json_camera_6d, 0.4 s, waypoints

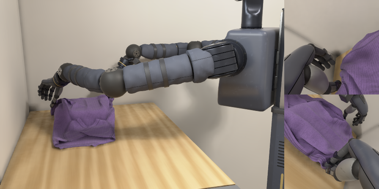R -139 6 1484, -4 96 27, -94 6 -34, 0, tips 14 41 125, 22 50 126, 3 50 125, -13 47 121, -27 49 109. L -398 28 1423, -37 85 36, 47 51 -72, 38, tips 15 -21 125, 21 -73 125, 4 -73 125, -13 -73 122, -28 -76 109. Base. Camera 1226, -2 -97 -23
{"right": {"position": [-0.139, 0.006, 1.484], "rotation": [0.339, 0.264, -0.903, -0.940, 0.055, -0.337], "gripper": 0.000, "thumb": [0.014, 0.041, 0.125], "index": [0.022, 0.050, 0.126], "middle": [0.003, 0.050, 0.125], "ring": [-0.013, 0.047, 0.121], "little": [-0.027, 0.049, 0.109]}, "left": {"position": [-0.398, 0.028, 1.423], "rotation": [0.797, 0.100, 0.595, 0.473, 0.509, -0.719], "gripper": 0.038, "thumb": [0.015, -0.021, 0.125], "index": [0.021, -0.073, 0.125], "middle": [0.004, -0.073, 0.125], "ring": [-0.013, -0.073, 0.122], "little": [-0.028, -0.076, 0.109]}, "base": [0.000, 0.000, 0.000]}

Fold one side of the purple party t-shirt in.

{"right": {"position": [-0.140, 0.007, 1.484], "rotation": [0.339, 0.264, -0.903, -0.940, 0.055, -0.337], "gripper": 0.000, "thumb": [0.019, 0.074, 0.107], "index": [0.019, 0.031, 0.117], "middle": [0.005, 0.042, 0.121], "ring": [-0.013, 0.048, 0.121], "little": [-0.027, 0.049, 0.109]}, "left": {"position": [-0.398, 0.013, 1.418], "rotation": [0.797, 0.100, 0.595, 0.473, 0.509, -0.719], "gripper": 0.038, "thumb": [0.015, -0.021, 0.125], "index": [0.021, -0.073, 0.125], "middle": [0.004, -0.073, 0.126], "ring": [-0.012, -0.073, 0.121], "little": [-0.028, -0.076, 0.109]}, "base": [0.000, 0.000, -0.001]}
